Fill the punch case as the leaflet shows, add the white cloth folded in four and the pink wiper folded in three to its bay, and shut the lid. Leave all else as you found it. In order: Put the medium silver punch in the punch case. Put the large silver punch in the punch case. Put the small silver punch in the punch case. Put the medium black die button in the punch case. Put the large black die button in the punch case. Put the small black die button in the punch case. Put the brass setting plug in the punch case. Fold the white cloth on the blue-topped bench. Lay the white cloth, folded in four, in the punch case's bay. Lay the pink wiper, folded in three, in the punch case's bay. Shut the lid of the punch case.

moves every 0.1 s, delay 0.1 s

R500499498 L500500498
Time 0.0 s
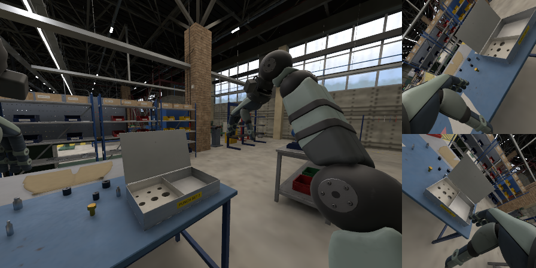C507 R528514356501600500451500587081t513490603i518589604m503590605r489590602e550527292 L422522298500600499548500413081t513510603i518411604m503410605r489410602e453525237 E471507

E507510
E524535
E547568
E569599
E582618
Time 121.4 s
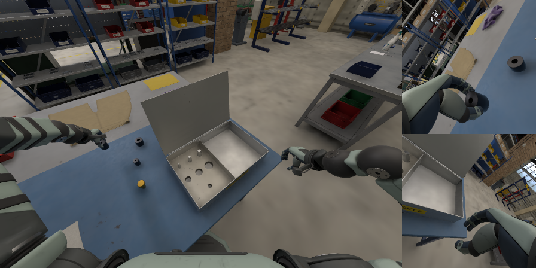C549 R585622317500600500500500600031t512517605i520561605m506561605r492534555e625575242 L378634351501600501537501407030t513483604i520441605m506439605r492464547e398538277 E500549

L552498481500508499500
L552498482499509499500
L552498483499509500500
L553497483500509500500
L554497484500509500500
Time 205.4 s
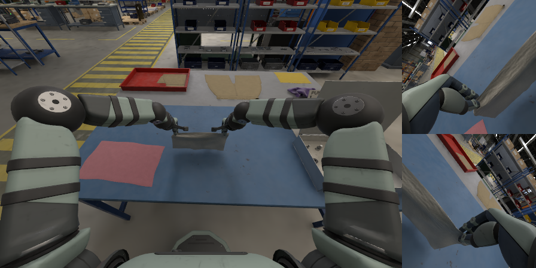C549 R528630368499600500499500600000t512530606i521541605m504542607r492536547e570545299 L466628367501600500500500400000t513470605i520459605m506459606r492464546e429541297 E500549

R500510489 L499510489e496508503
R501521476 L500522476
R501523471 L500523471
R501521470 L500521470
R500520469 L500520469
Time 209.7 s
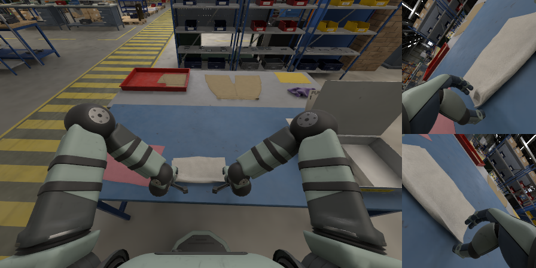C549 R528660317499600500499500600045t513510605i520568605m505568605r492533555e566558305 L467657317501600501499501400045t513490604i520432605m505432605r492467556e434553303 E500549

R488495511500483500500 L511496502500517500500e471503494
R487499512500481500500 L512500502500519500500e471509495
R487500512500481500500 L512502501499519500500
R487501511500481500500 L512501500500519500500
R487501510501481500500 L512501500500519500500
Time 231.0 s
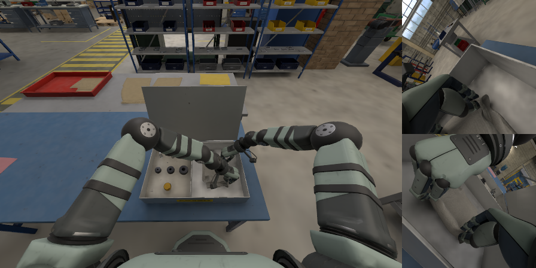C549 R532665344500600500400500499000t514532605i520544606m504541605r492536547e580566301 L534662314500600500400500500000t511472605i520460605m504459606r492464547e458567306 E500549

hold
hold
hold
Ri498494497m501495497
Rt499506497i499500499m501502499r500499502 Lt502493498i499498500m501499498r500500502
Rt499492500i500513501m501515501r500499504 Lt502506500i502485502m502486500r500502505
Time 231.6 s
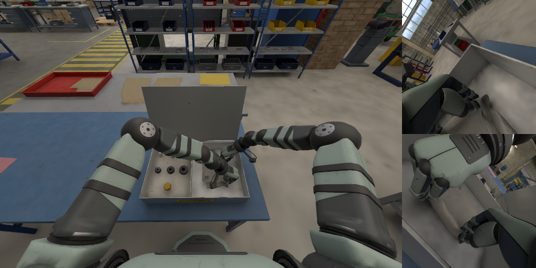C549 R531665344500600500400500499000t514532605i520544606m505542605r492536547e580566302 L534662314500600500400500500000t511472605i520460605m504459606r492464547e458567306 E500549

Rt498481500i501518500m500522500r500498508 Lt501514500i500476501m501478500r500501506
Rt498479500i500520499m500521500 Lt501517500i501479500m501479500
Rt499486500i500512499 Lt500512500i499484498r500500504
Rm500505500r500500502 Lt500505500r500501503
Rm500501500
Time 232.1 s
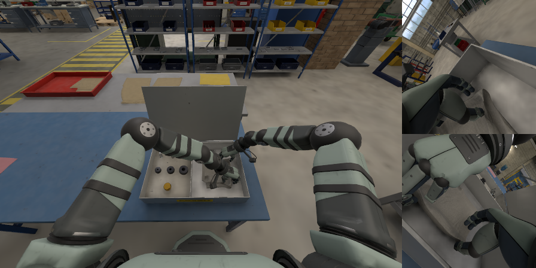C549 R531665344500600500400500499039t512514605i520565605m505566605r492534555e580566302 L534662314500600500400500500038t512487604i520436606m506435605r492466554e458567306 E500549

Li500499500
hold
R500498498
R503498498 L503498499
R505496499 L506496499
R505491499 L506491499
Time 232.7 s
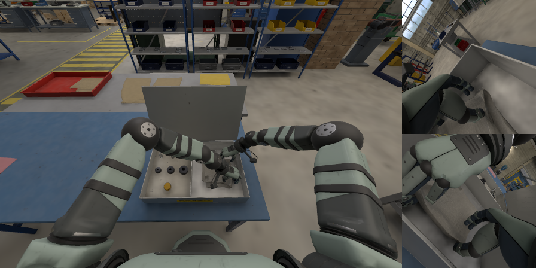C549 R533664344500600500400500499041t512512605i520565605m505566605r492534556e581566301 L535662314500600500400500500040t512487605i520434606m506434605r492466555e458567306 E500549

R503485499 L503484500
R500474498 L500473499e493485499
R498464498 L498463499e490476497
R496458498 L496457499500500499500e489471495
R492458499 L491458498e486471494
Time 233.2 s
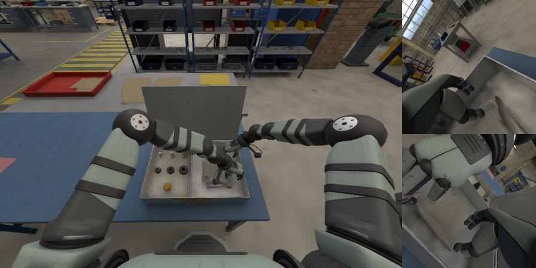C549 R533651344500600500400500499041t512512605i520565605m505566605r492534556e583558298 L536649314500600500400500500040t512487605i520434606m506434605r492466555e457559305 E500549

R478468502 L477468495e475475495
R462480505 L462481492e465481496
R451491506 L451492491e459487496
R447497507500501500500 L447497490e457491494
R447499507 L446499488500501500500e456492491
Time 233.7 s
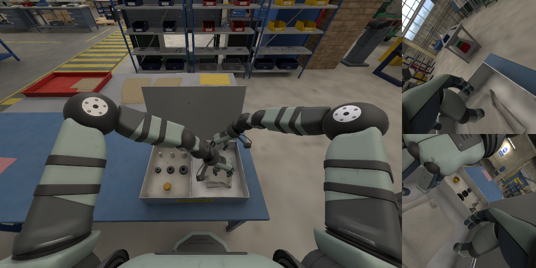C549 R517640346500600500400500499041t512512605i520565605m505566605r492534556e576550299 L519637311501600501400501500040t512487605i520434606m506434605r492466555e441547302 E500549

R448499506 L447500487e456495489
R448499506 L448500487e455497486
R449499506 L449500488e456498483
R450499507 L450500489e457499480
R454499506 L453500489499501501500
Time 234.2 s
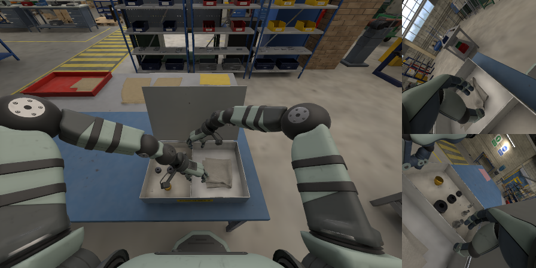C549 R489639350500600500400500500041t512512605i520565605m505566605r492534556e557555305 L491637305501600501400501501040t512487605i520434606m506434605r492466555e417544295 E500549

R464500504 L463500491
R476499502 L476500493
R490499501 L489500496
hold
hold
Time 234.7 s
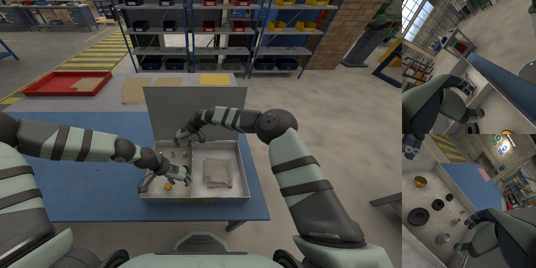C549 R475640352500600500400500500041t512512605i520565605m505566605r492534556e544560306 L477638302501600501400501502040t512487605i520434606m506434605r492466555e404543286 E500549

hold
hold
L500499499
hold
hold
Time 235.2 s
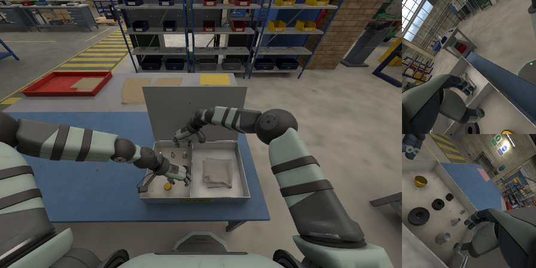C549 R475640352500600500400500500041t512512605i520565605m505566605r492534556e544560306 L477638302501600500400501502040t512487605i520434606m506434605r492466555e404543286 E500549

R502499499
R504499499 L503499499
hold
hold
hold
L500500499
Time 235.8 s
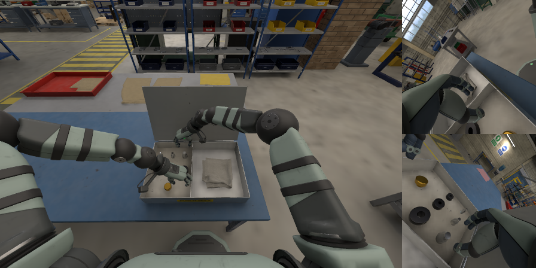C549 R476639352500600500400500500041t512512605i520565605m505566605r492534556e544560306 L477637302501600500400501502040t512487605i520434606m506434605r492466555e404543286 E500549

B500501500
B500503500
B500507500
B499510500
B499513499
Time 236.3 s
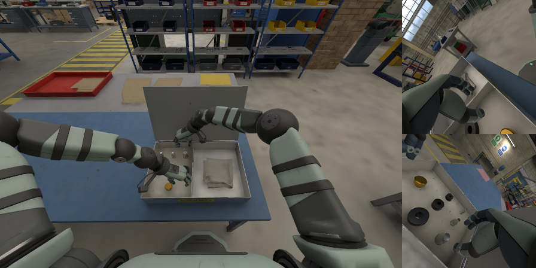C549 R475639352499600500400499500041t512512605i520565605m505566605r492534556e544560306 L477638302500600500400500502040t512487605i520434606m506434605r492466555e404543286 E500549

B499516499
B500519499
B499522500
R500500499 B499525499
B499527499
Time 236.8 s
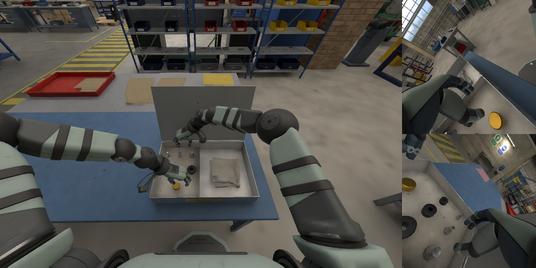C549 R475640352499600500400499500041t512512605i520565605m505566605r492534556e545560306 L477638302501600500400501502040t512487605i520434606m506434605r492466555e405543286 E500549

B499530499
B498533499
B498536499
B498538499
B499541499
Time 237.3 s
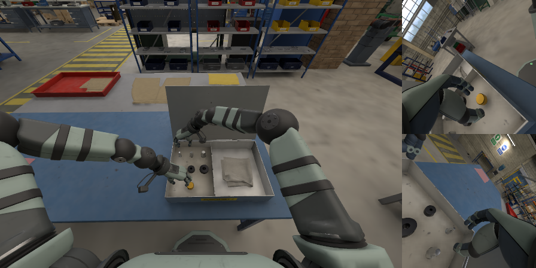C549 R475640352500600500400500500041t512512605i520565605m505566605r492534556e546560306 L477638302501600500400501502040t512487605i520434606m506434605r492466555e405543286 E500549

B499544498
B498546498
B497548498
B498550499
B498552499
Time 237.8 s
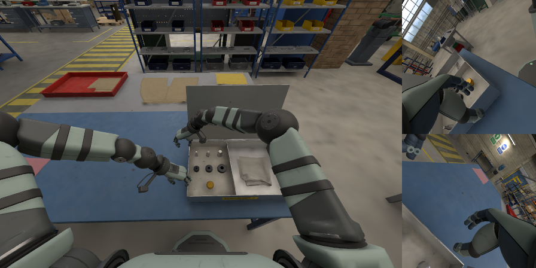C549 R475640352500600500400500500041t512512605i520565605m505566605r492534556e546560306 L477638302501600500400501502040t512487605i520434606m506434605r492466555e406543286 E500549

B498555498
B497557498
B497558498
B497559498
B498561498
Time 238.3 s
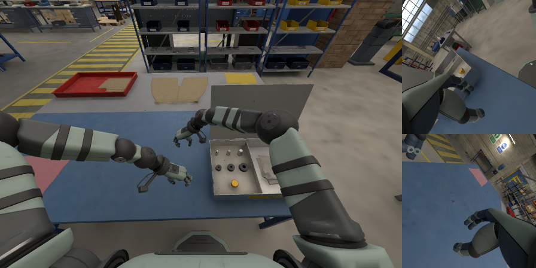C549 R475640352500600500400500500041t512512605i520565605m505566605r492534556e547560306 L477638302501600500400501502040t512487605i520434606m506434605r492466555e407543286 E500549

B498563498
B498564498
B497565498
B497566498
L501499498 B497567497
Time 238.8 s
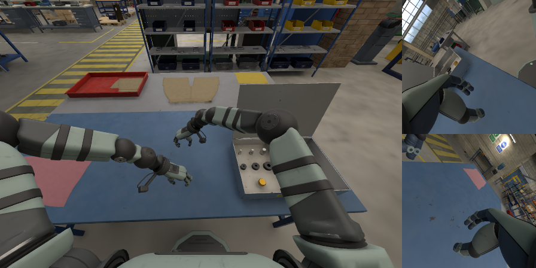C549 R475640352500600500400500500041t512512605i520565605m505566605r492534556e548560306 L477638302501600500400501502040t512487605i520434606m506434605r492466555e407543286 E500549

B497567497
B497568498
B497568498
B497569498
B497569498
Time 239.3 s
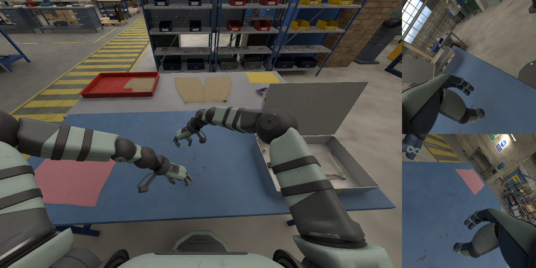C549 R475640352500600500400500500041t512512605i520565605m505566605r492534556e548560307 L477638302501600500400501502040t512487605i520434606m506434605r492466555e407543286 E500549

B497569498
B497568497
B497568497
B498568498
B498567498
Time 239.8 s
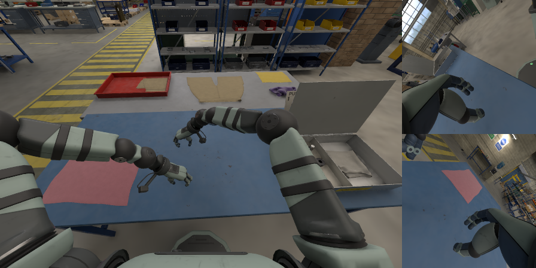C549 R475640352500600500400500500041t512512605i520565605m505566605r492534556e548560307 L477638302501600500400501502040t512487605i520434606m506434605r492466555e407543286 E500549

B497567498
B497566498
B497565498
B497564498
B497563498
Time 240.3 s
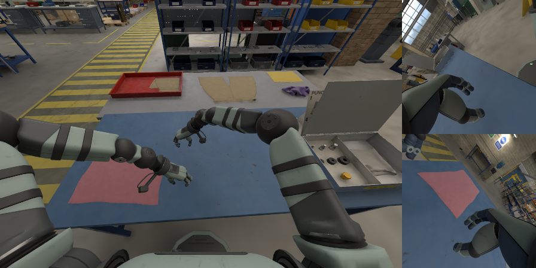C549 R476640352500600500400500500041t512512605i520565605m505566605r492534556e548560307 L477638302501600500400501502040t512487605i520434606m506434605r492466555e407543286 E500549

B498561498
B498559498
B498558498
B497557498
B497555498
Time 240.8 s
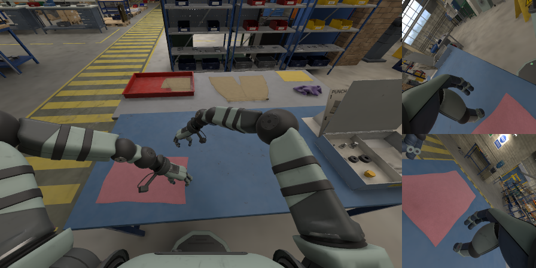C549 R476640352500600500400500500041t512512605i520565605m505566605r492534556e547560306 L478638302501600500400501502040t512487605i520434606m506434605r492466555e407543286 E500549

B498553498
B498550498
B498548498
B498546498
B498544499
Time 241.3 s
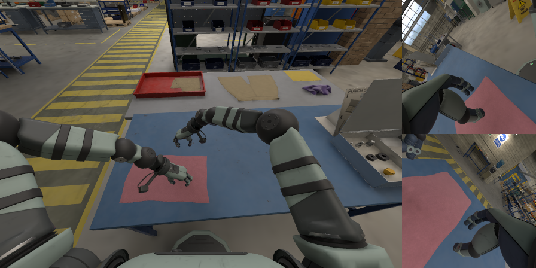C549 R476640352500600500400500500041t512512605i520565605m505566605r492534556e547560306 L478638302501600500400501502040t512487605i520434606m506434605r492466555e407543286 E500549

B498542499
B499539499
B499536498
B499533499
B498531499
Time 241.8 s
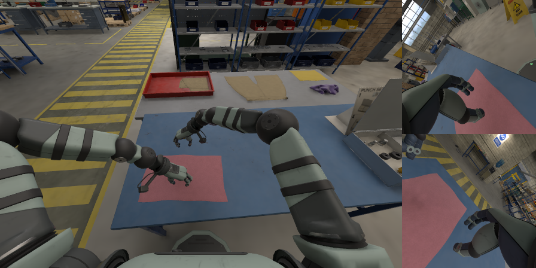C549 R476640352500600500400500500041t512512605i520565605m505566605r492534556e547560307 L478638302501600500400501502040t512487605i520434606m506434605r492466555e406543286 E500549

B499528499
B499525499
B499522499
B499519499
B499516500
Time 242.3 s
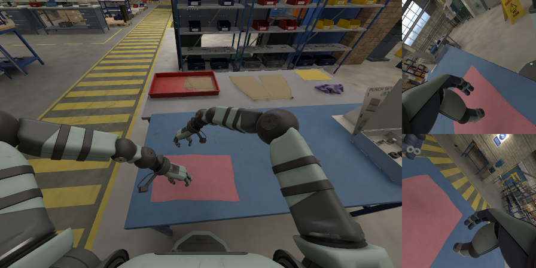C549 R476640352500600500400500500041t512512605i520565605m505566605r492534556e546560306 L478638302501600500400501502040t512487605i520434606m506434605r492466555e405543286 E500549

B499513500
B500510500
B500507499
hold
hold
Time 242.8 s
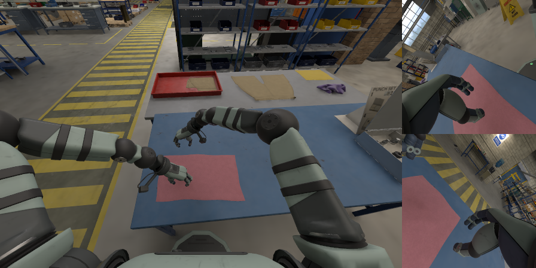C549 R476640352500600500400500500041t512512605i520565605m505566605r492534556e545560306 L478638302501600500400501502040t512487605i520434606m506434605r492466555e405543286 E500549

hold
R502513498t500503500i500498500m500497500 L503513498t500499500i500501500
R502527498500499500500t501506499m500498500r500500499 L504528498500499500500t500494499i499503499m500502499
R502536498500498500500t500502500i500499500m500499500r500499500 L505537498500498500500t500498500i500502500m500501500
R502538498t500502500i500499500m500499500r500499500 L505539498t500498500i500502500m500501500
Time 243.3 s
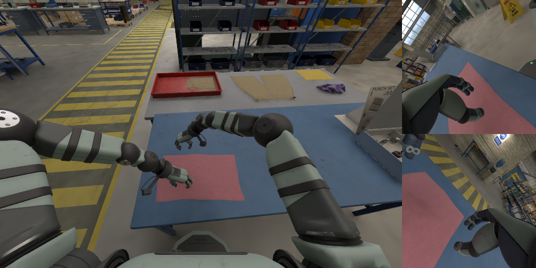C549 R476647352500600500400500499035t513516604i520564605m505564605r492534555e543564307 L478645302501600500400501500036t513485604i520436605m506435605r492466555e405547290 E500549

R503539497501498500500t500499500r500500501 L506539497501498500500t500495500i500503500m500503500r500500499
R502536497r500501500 L506536497501498500500t500501500i500501500m499500500r500499500
R502528497 L504528497t500501500m500501500r500500501
R502520498500500500500 L502521498i500499500r500500501
R501515499 L502515498
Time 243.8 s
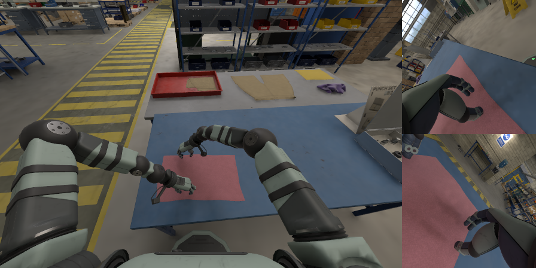C549 R477666351500600501400500496035t513515604i520563605m505563605r492534555e540578307 L481663302501600501400501498034t512484604i520438605m505436605r492466556e410562297 E500549

R501512498 L501512499
R501506498 L501507499
hold
Li500498500
hold
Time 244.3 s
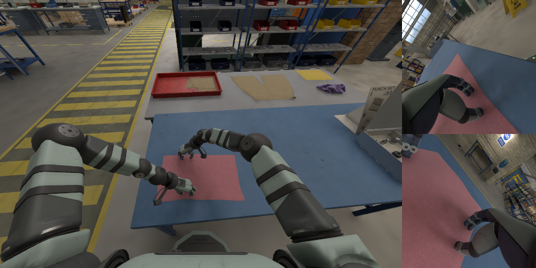C549 R476670352500600501400500496035t512515604i520563605m505563605r492534555e538583307 L482667302502600501400502497035t512485604i520438605m506437605r492466556e412566300 E500549

hold
Rt500503500i500497500m500497500 Lt501496500i500502500m500503500
Rt500505500i500495500m500496500 Lt501495500i500503500m500504500
Rm500496500
Rt500504500i500496500m500496500 Lt500495500i500503500m500504500
Rt500504500i500495500m500496500 Li500503501m500504501
Rt500504500m500496500 Lt500496500m500504501
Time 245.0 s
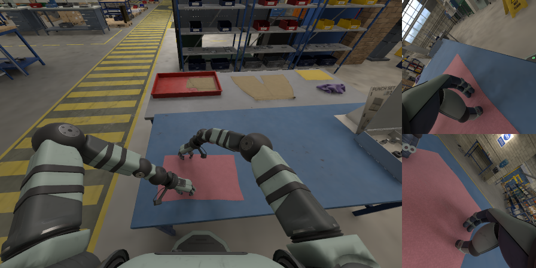C549 R476669352500600501400500496027t512519604i520558605m505558605r492534555e538583307 L481667302501600501400501497028t512482604i520441605m506442605r492466556e412566300 E500549

Rt500504500i500495500m500496500 Lt500495500i500503500m500505500
Rt500504500i500495500m500496500 Lt501495500i500505500m500505500
Rt500504500m500496500 Lm500505500
Rt500504500i500495500m500496500 Lt501495500i500504500m500505500
Rt500505500i500495500m500496500 L498504499i500505500m500505500
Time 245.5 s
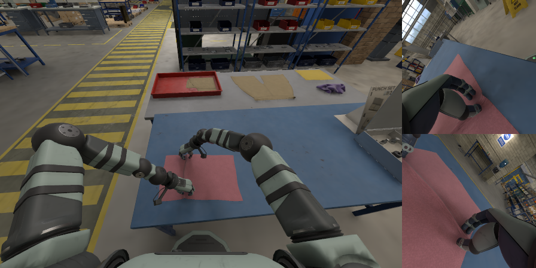C549 R476669352500600501400500496016t512523604i520551605m505552605r492534555e538583307 L482667302502600501400502497017t512477604i520446605m506448605r492466556e412566300 E500549

Rt500505500i500495500m500496500 Lt500495500m500506500
Rt500505500i500495500m500496500 Lt500495500i500505500m500506500
Rt500505500i500495500m500496500 Lt500495500i500505500m500506500
Rt500505500i500495500m500496501 Lt501495500i500505500m499506500
Rt500505500i499495499m500496500 Lt501494500i500505500m499506500
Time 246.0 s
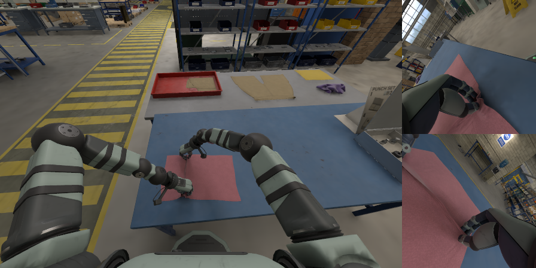C549 R476669352500600501400500496002t513530605i521544606m505546605r492534555e538583307 L482667303502600501400502497006t511473605i520453605m506456606r492466556e412566300 E500549

Rt500505500i499495499m500495500 Lt501493500i500505500m500501500
Rt500502500m500494500 Lt501497499i500505499m500500499
Rm500494499 Li500506499
Rt500509497m499497498 Lt501491498i500502499m500505498r500500499
Rt500514496i498495498m499496497r500500498 Lt502487497i499502499m499508498r500500498
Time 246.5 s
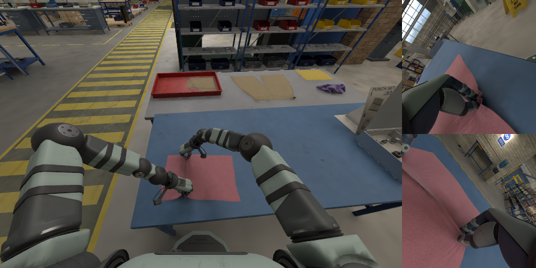C549 R476669352500600501400500496000t513529606i521541605m506541606r492534555e538583308 L482667303502600501400502497001t511471605i520460605m505455606r492466556e412566300 E500549

Rt501518494i497493497m499494496 Lt502483495i498503498m499509496r500500497
R502498500r500500497 L499499499m499509496
R502488500 L499489499499499501500r500500498e494493496
R502479500r500500498 L500481499r500500498e493487494
R501476498r500500498 L501478498r500500498e497483495
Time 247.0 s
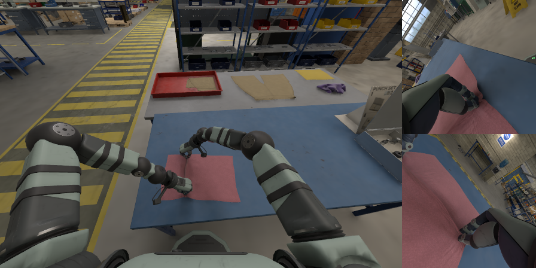C549 R477666351500600500400500496000t513530606i519540605m506542606r492534552e539581307 L481664302501600500400501497000t511469605i518464603m506458606r492466552e411564298 E500549

R501482496499499500500r500500498 L501483498r500500498
Rr500500498 L501492498t502484495r500500498
Rr500500498 Lr500500498
Rr500500498 L501500500r500500498
Rr500501498 Li500501500r500499498
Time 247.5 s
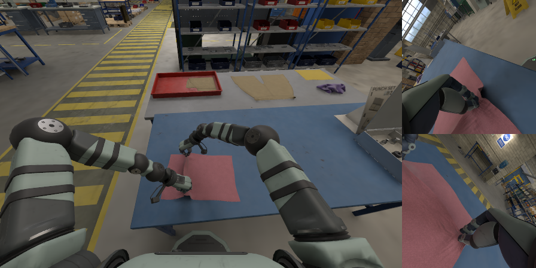C549 R477661351500600499400500495000t513530606i519540605m506542605r492534549e540575308 L481659302500600500400500497000t512469605i518464603m506458606r492466549e410559297 E500549

hold
Lm498508496
Rr500501499 Lr500499499
R501499499
hold
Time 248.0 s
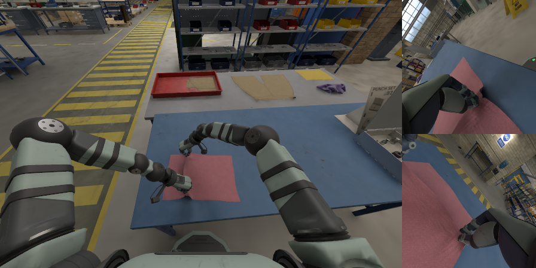C549 R477661351500600499400500495000t513530606i519540605m506542605r492536547e540575308 L481659302501600500400501497000t512467605i519462604m504458606r492465547e410559297 E500549

Lr500499500
R500500499
hold
hold
hold
R501485498501501500500 L501486499
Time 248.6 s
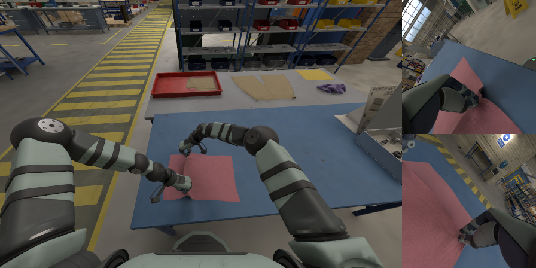C549 R477661351500600499400500495000t513530606i519540605m506542605r492536547e540576307 L481659302501600500400501497000t512467605i519462604m503458606r492464547e410559297 E500549

R502471498 L502472499
R505461497 L506462498
R509458496500500501500 L509459498500500500500
R516454497e520469496 L515456499
R522454497500501500500e525469494 L521454499
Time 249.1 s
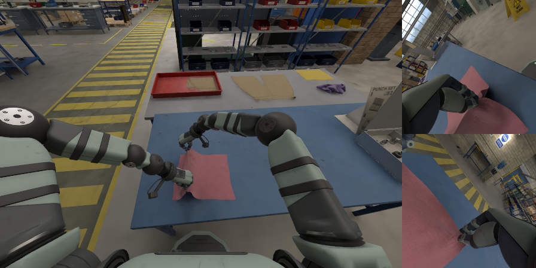C549 R479644351499600501400499496000t513530606i519540605m506542605r492536547e545563307 L483642301501600501400501497000t512466605i519462604m503458606r492464547e409548292 E500549

R527455497 L526454498500501500500
R529456496 L529455498
R530456496 L529456498
R530456497500501500500 L529456498e515479490
R530456497 L529456498
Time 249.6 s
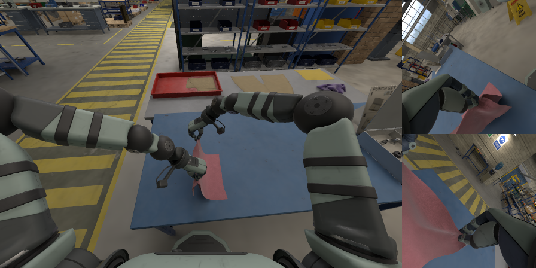C549 R493620350500600501400500497000t513530606i519540605m506542605r492536547e559545302 L496619300500600501400500498000t512466605i519462604m503458606r492464547e416531286 E500549

R530456496 L528456498500501499500
R530456496 L529456497
R530457497500501500500 L529456497
R530457497 L528456497500501500500
R529457497 L527457497
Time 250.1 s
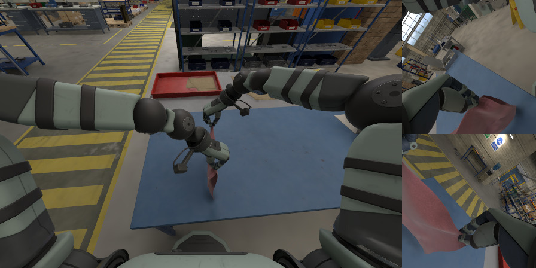C549 R509597349499600501400499499000t513530606i519540605m506542605r492536547e570533292 L511596299500600501400500500000t512466605i519462604m503458606r492464547e425521279 E500549

R528458497 L526459497
R526461497500501500500 L524461498
R520469497 L519469498
R513479498 L512479498500501500500
R506490499 L505490499
